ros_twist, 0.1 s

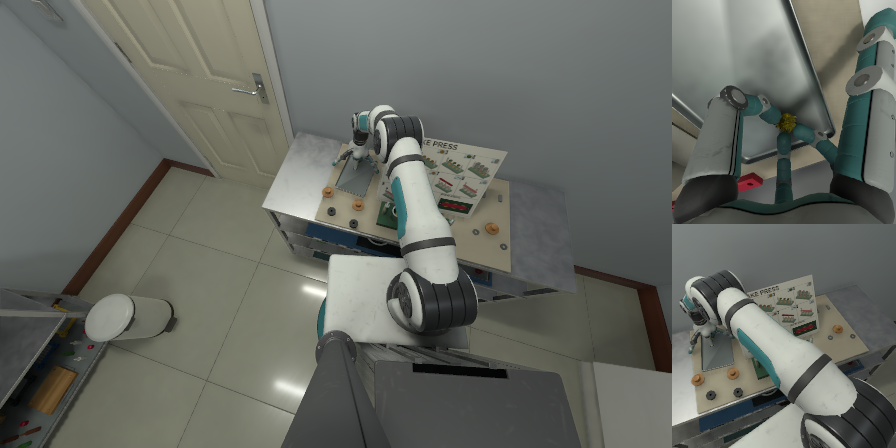R 731 131 23, 0 0 -100, 99 -16 0, 22, tips 0 -19 132, 108 -35 134, 12 16 132, -11 15 132, -106 -35 135. Base. Camera 3 191 919, 40 2 -92, 6 -100 0

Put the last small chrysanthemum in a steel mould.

twist: {linear: {x: 0.000, y: 0.004, z: 0.034}, angular: {x: 0.00, y: 0.00, z: 0.00}}
gripper: {position: 0.021}
thumb: {thumb_x: 0.000, thumb_y: 0.000, thumb_z: 0.000}
index: {index_x: 0.000, index_y: 0.000, index_z: 0.000}
middle: {middle_x: 0.000, middle_y: 0.000, middle_z: 0.000}
ring: {ring_x: 0.000, ring_y: 0.000, ring_z: 0.000}
little: {little_x: 0.000, little_y: 0.000, little_z: 0.000}
cmd_vel: {linear: {x: 0.000, y: 0.000}, angular: {z: 0.00}}
